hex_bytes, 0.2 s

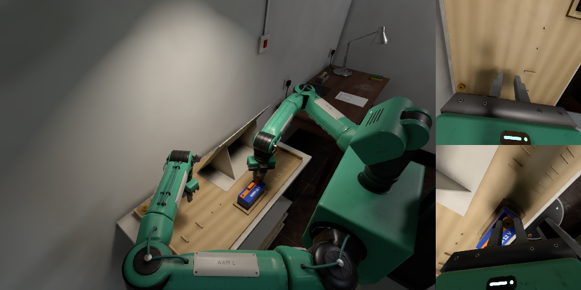R 176 776 674, -1 100 0, 99 1 11, 24. L -133 757 559, 0 100 1, 75 1 -66, 25. Camera 882, -1 65 76, 100 1 0

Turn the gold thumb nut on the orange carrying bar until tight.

8057FE80180D80CD3FDE8800800800800800800C62
